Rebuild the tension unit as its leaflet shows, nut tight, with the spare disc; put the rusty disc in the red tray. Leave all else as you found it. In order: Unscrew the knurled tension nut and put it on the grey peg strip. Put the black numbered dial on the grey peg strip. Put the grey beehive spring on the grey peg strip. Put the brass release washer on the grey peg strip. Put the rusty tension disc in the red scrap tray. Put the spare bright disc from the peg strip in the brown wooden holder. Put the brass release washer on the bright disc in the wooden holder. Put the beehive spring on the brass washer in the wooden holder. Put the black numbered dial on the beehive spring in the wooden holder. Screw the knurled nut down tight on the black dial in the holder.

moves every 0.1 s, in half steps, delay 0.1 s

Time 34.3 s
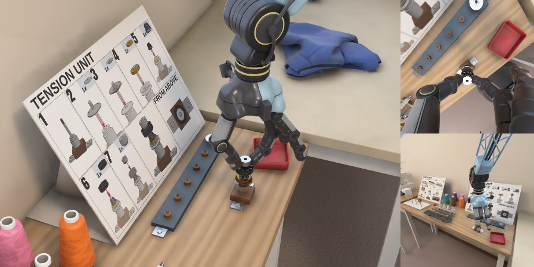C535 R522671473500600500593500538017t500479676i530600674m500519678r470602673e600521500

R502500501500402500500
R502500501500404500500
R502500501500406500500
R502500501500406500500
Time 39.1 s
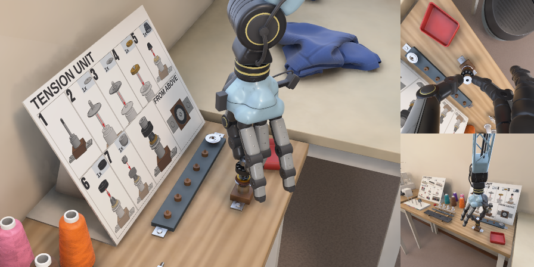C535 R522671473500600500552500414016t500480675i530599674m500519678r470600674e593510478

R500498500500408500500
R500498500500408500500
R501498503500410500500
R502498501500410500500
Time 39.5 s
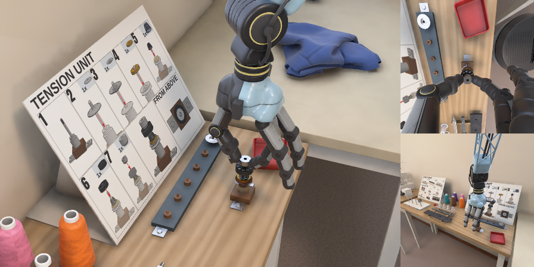C535 R522671473500600500593500464016t500480675i530595676m500519678r470595676e596514488

R500498500500410500500
R500498500500408500500
R501498503500408500500
R501498503500410500500
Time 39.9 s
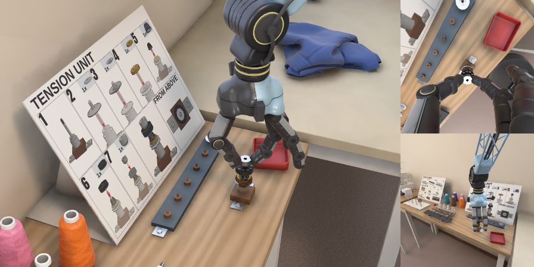C535 R522671473501600500596499528016t500480675i530595676m500519678r470595676e599519497

R502500501500410500500
R500500500500410500500
R501500503500408500500
R501500503500408500500
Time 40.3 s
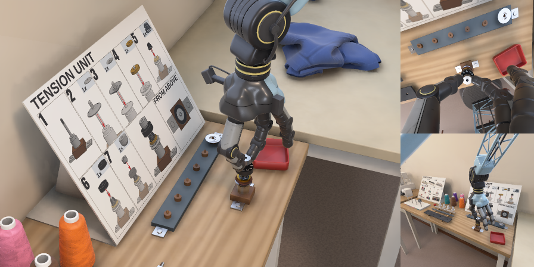C535 R522670473500600500560500580016t500480675i530595676m500518678r470595676e603525506

R502500501500410500500
R500500500500420500500
R500500500500452500500
hold
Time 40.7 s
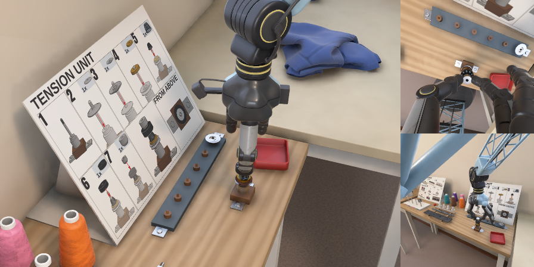C535 R522670473500600500504500600016t500479675i530595676m500518678r470595676e606532514

hold
R493492502500518500500
R483486505500532500500t500507498i500500501m500488496r500499501
R461488510500540500500m500490497
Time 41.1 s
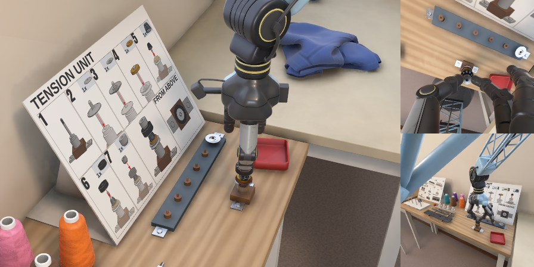C535 R521670473500600500509500600016t500479675i530595676m500518678r470595676e606532515

R440500513500540500500t500506498m500491497
R418520518500540500500t500505498m500491497
R411536520500540500500m500492497
R416548517500540500500
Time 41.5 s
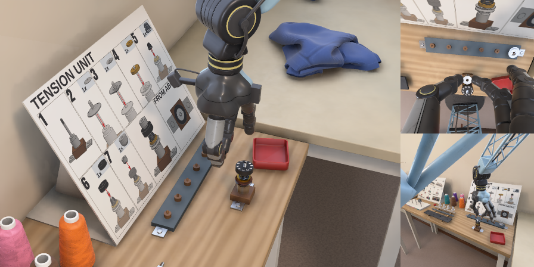C535 R508671476500600500537500593016t500479676i530595676m500519678r470595677e599534512

R431550514501540503500i500501499r500501499
R454544509501540503500i500502499r500502499
R472532507501538503500t500504499
R488520504501524503500i500502499r500503499
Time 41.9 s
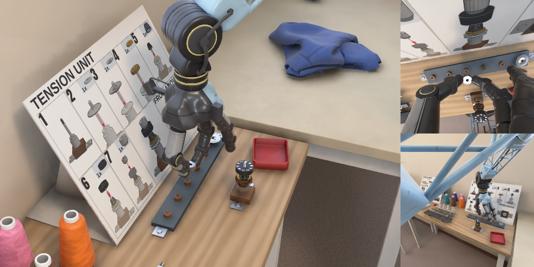C535 R496681479501600499561500579016t500479675i530596676m500519678r470596676e586544511

R496510501i500502499m500493498r500502499
Ri500502499r500502499
R500502500500500500500i500502499
hold
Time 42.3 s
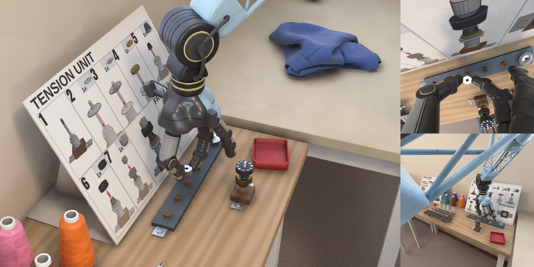C535 R495683480500600500567500574017t500479676i530598675m500519678r470598675e584545510

hold
R503500497
R504502495
R504504495
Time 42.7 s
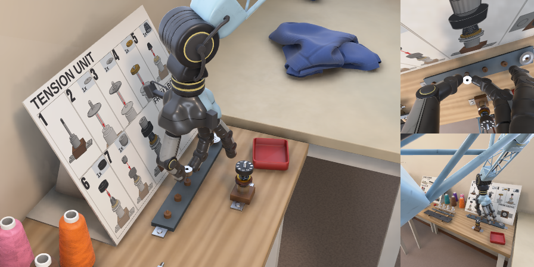C535 R495683479500600500567500574017t500479676i530599674m500519678r470598675e584545510

R501506498
R500506500
R500508500
R501508498
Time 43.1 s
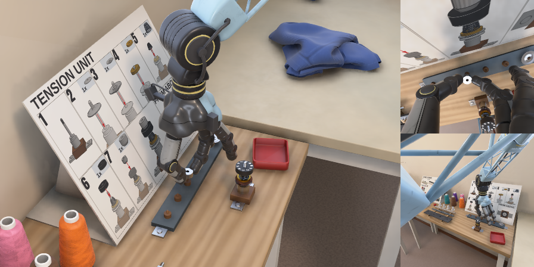C535 R495684479500600500567500574017t500479676i530599674m500519678r470598675e583545510

R501508498t500503499m500495498r500501499
R500508500t500501500m500498500r500501500
R500508500t500499500m500501500r500500501
Rr500499500
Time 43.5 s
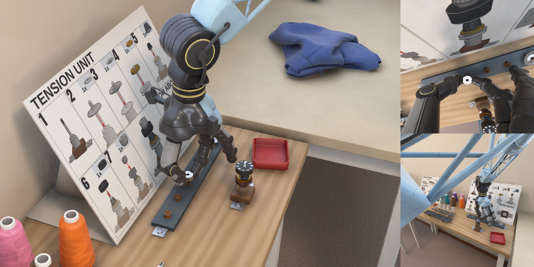C535 R495686479500600500567500574017t500479676i530599674m500519678r470599674e583546510

Rt500499500m500501500
Rt500499500m500501500
Rt500496500m500503500r500501500
Rt500496500m500504500
hold
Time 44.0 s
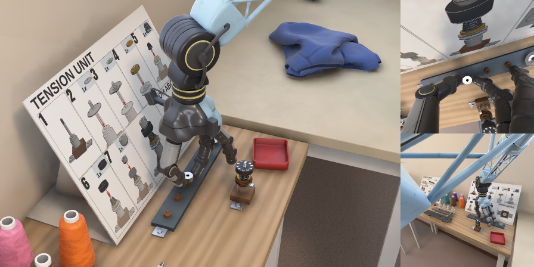C535 R495687479500600500567500574022t500477676i530599674m500522679r470598674e582547510

hold
R511494498506496506500i500501499r500501499
R523486495512492515500t500496500i500513492m500504500r500513492
R537474490517488523500t500493500i500519488m500507500r500516490
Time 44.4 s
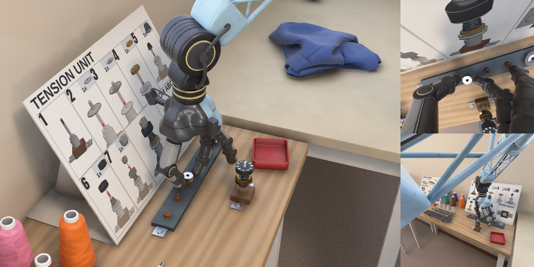C535 R496686479499600501566500575028t500474676i530599674m500525679r470599675e583545509

R547468487520486526500i500519488r500516489
R554466485520484526500i500513491r500514490
R554466485519486526500i500507494r500510492
R551470488515488522500i500503497r500506495
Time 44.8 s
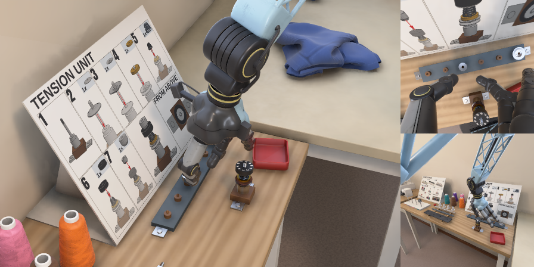C535 R503681477484598512560500580040t500468676i530619662m500531679r470615664e589527498

R549474487514490520500i500503498r500502498
R548476489512490519500i500505496r500505496e539470497
R546476491512490521500i500503497e549496536
R542478494512490525500r500503497e552516563
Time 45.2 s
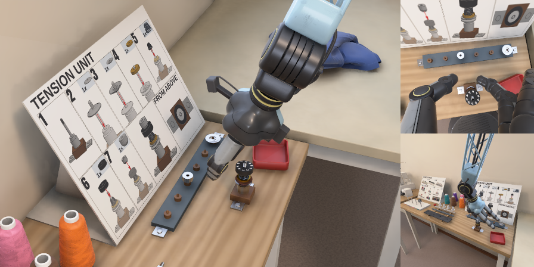C535 R514675474465591522552499585041t500467676i530623658m500531679r470622659e596515490

R539482492513488528500e543526564
R532486492513488528500e531532557
R525492494511490523500e519536553
R512498496507494515500e508530537
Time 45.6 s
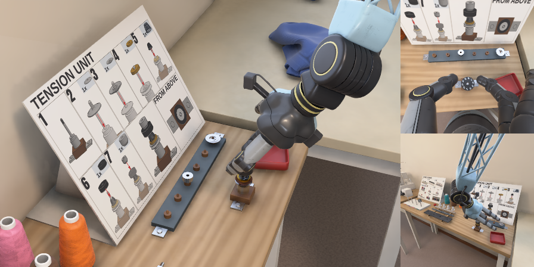C535 R521671473450583526546500589041t500467676i530624657m500532679r470625657e605519501

hold
hold
hold
R501510503
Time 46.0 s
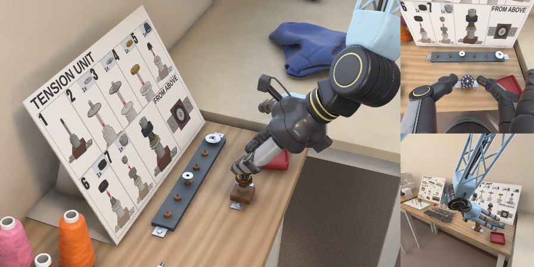C535 R523670472442577527542500591042t500467676i530624657m500532679r470625657e606522506

R501520503
R499524502
R500522500
R500516500
